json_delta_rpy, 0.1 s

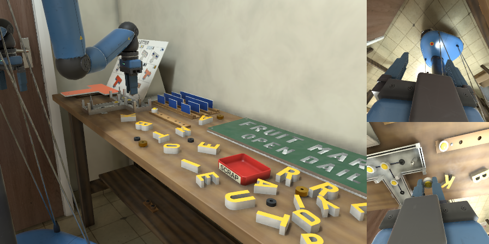R 418 -204 91, 0 -1 -100, -50 -87 1, 23. L 229 231 106, 0 0 -100, 10 -100 0, 94. Base. Camera -595 -892 360, 86 40 -32, 41 -91 -1

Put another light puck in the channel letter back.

{"right": {"position": {"x": -0.9, "y": 22.2, "z": 0.2}, "grip": 0.00}}
